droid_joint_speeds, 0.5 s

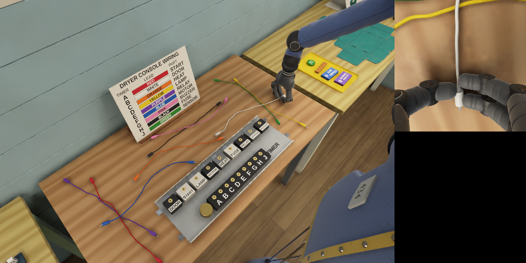R joints 100 88 -143 91 -49 -4 130, 421 -839 5, -2 -6 -100, 79 -61 2, 4, tips 0 -16 158, 15 7 160, -15 14 160. Torso joints 894. Base. Camera 307 243 1031, 31 -52 -80, -87 -49 -2

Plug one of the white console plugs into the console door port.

[0.12, 0.17, 0.23, 0.10, -0.36, -0.05, -0.09, 1.00, 0.000, 0.000, 0.000, 0.000, 0.000, 0.000, 0.000, 0.000, 0.000, 0.000, 0.000, 0.000, 0.000]
